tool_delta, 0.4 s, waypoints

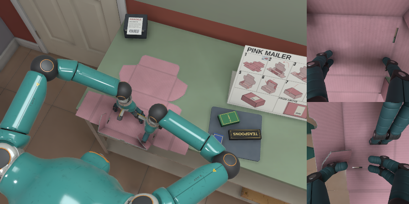R -52 1185 441, -21 97 7, 35 1 94, 43, tips 0 -30 128, 12 30 131, -12 29 131. L -142 1215 533, 0 100 0, -92 0 38, 121, tips 0 70 145, 12 -68 146, -12 -68 146. Base. Camera 1232, -2 90 44, 100 2 0

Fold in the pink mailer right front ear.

R512487517500501500499t500500501i500500500m500500500 L501500516494500500485t500496502i500498500m500501500 B500500500
